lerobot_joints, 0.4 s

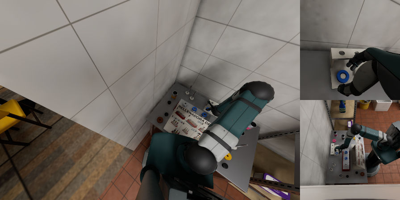R joints 32 64 106 -29 34, 547 -271 60, 29 22 -93, 51 -86 -4, 51, tips 15 14 124, 24 80 125, 7 80 125. Torso joints 755. Base. Camera 6 189 931, 49 12 -86, 24 -97 0
{"j1.pos": 32.4, "j2.pos": 63.6, "j3.pos": 105.9, "j4.pos": -29.2, "j5.pos": 34.3, "grip.pos": 53, "thumb_x.pos": 15.0, "thumb_y.pos": 13.8, "thumb_z.pos": 124.3, "index_x.pos": 23.9, "index_y.pos": 79.7, "index_z.pos": 125.5, "middle_x.pos": 6.6, "middle_y.pos": 79.5, "middle_z.pos": 125.1, "t1.pos": 755.2, "forward.pos": 0.0, "left.pos": 0.0, "turn_left.pos": 0.0}

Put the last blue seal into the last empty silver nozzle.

{"j1.pos": 32.4, "j2.pos": 65.1, "j3.pos": 104.4, "j4.pos": -29.4, "j5.pos": 34.2, "grip.pos": 53, "thumb_x.pos": 15.1, "thumb_y.pos": 12.8, "thumb_z.pos": 124.3, "index_x.pos": 23.8, "index_y.pos": 80.3, "index_z.pos": 125.5, "middle_x.pos": 6.6, "middle_y.pos": 80.3, "middle_z.pos": 125.1, "t1.pos": 755.1, "forward.pos": 0.1, "left.pos": 0.0, "turn_left.pos": 0.0}
